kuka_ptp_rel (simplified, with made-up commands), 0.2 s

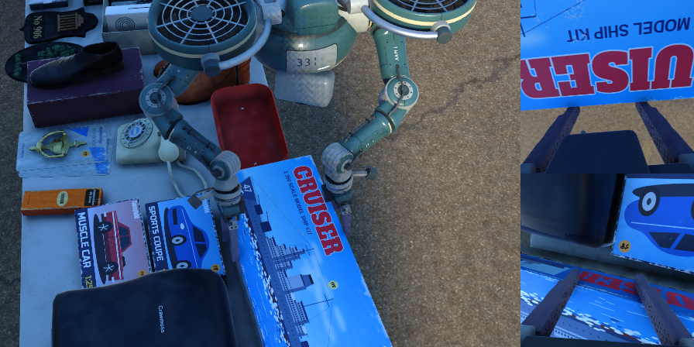R joints 56 54 -80 97 49 -62 -44, 406 -256 162, 36 -5 -93, -93 -11 -36, 80. L joints 66 4 -86 64 62 -85 -24, 380 31 169, 6 9 -99, -99 -8 -6, 80. Torso joints 650. Camera 1440 -346 1737, -62 10 -78, 18 98 -2

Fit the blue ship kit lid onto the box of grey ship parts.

R: PTP_REL {A1 -0.01, A2 -0.10, A3 -0.01, A4 -0.13, A5 -0.01, A6 0.03, A7 -0.02}
R: GRIP(80.0)
